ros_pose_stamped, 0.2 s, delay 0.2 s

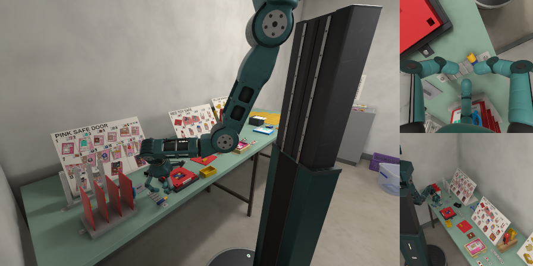R 406 -134 46, -1 1 -100, 38 92 0, 26, tips 0 -21 136, 18 11 136, -18 11 137. Base. Camera 362 534 559, -16 -92 -35, -99 17 1
pose: {position: {x: 0.4056, y: -0.1345, z: 0.0458}, orientation: {x: -0.194, y: -0.981, z: -0.001, w: 0.006}}
gripper: {position: 0.0261}
thumb: {thumb_x: 0.0000, thumb_y: -0.0214, thumb_z: 0.1364}
index: {index_x: 0.0185, index_y: 0.0107, index_z: 0.1363}
middle: {middle_x: -0.0185, middle_y: 0.0107, middle_z: 0.1366}
base: {forward: 0.0000, left: 0.0000, turn_left: 0.000}

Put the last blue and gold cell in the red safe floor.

pose: {position: {x: 0.4136, y: -0.1199, z: 0.0417}, orientation: {x: -0.195, y: -0.981, z: 0.002, w: 0.002}}
gripper: {position: 0.0259}
thumb: {thumb_x: 0.0000, thumb_y: -0.0217, thumb_z: 0.1366}
index: {index_x: 0.0180, index_y: 0.0102, index_z: 0.1361}
middle: {middle_x: -0.0177, middle_y: 0.0102, middle_z: 0.1362}
base: {forward: 0.0001, left: 0.0000, turn_left: 0.000}
